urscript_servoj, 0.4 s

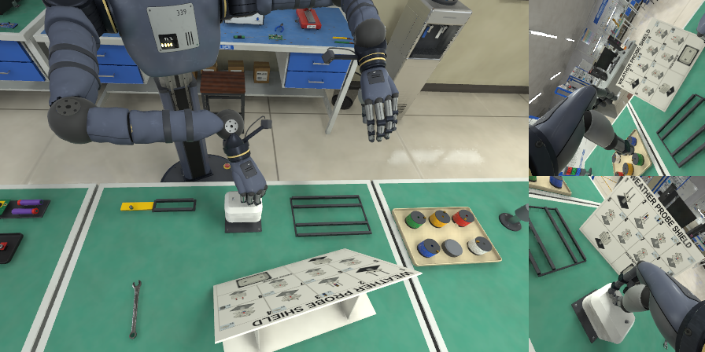R joints 76 13 -94 89 40 -73 79, 572 47 153, 0 0 -100, 99 13 0, 0, tips 7 41 124, 24 53 126, 6 44 77, -9 40 68, -21 39 62. L joints 109 74 -108 105 77 -34 0, 610 347 347, 42 10 -90, -77 56 -30, 92, tips 15 6 124, 21 -101 125, 4 -100 126, -12 -101 122, -27 -97 106. Torso joints 767. Camera 900 -137 763, -50 32 -80, 45 89 8
servoj([1.3335, 0.2196, -1.6378, 1.5582, 0.7027, -1.2734, 1.3711]) # right
rq_move(255) # right
set_thumb([0.007, 0.041, 0.124]) # right
set_index([0.024, 0.053, 0.126]) # right
set_middle([0.006, 0.044, 0.077]) # right
set_ring([-0.009, 0.040, 0.068]) # right
set_little([-0.021, 0.039, 0.062]) # right
servoj([1.9060, 1.2890, -1.8819, 1.8270, 1.3434, -0.5926, 0.0056]) # left
rq_move(11) # left
set_thumb([0.015, 0.006, 0.124]) # left
set_index([0.021, -0.101, 0.125]) # left
set_middle([0.004, -0.100, 0.126]) # left
set_ring([-0.012, -0.101, 0.122]) # left
set_little([-0.027, -0.097, 0.106]) # left
set_torso([0.767])

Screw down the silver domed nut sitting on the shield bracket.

servoj([1.3336, 0.2204, -1.6376, 1.5595, 0.7027, -1.2739, 1.3715]) # right
rq_move(253) # right
set_thumb([0.017, 0.046, 0.122]) # right
set_index([0.020, 0.047, 0.123]) # right
set_ring([-0.009, 0.040, 0.067]) # right
set_little([-0.021, 0.039, 0.061]) # right
rq_move(13) # left
set_ring([-0.012, -0.100, 0.121]) # left
set_little([-0.028, -0.100, 0.105]) # left
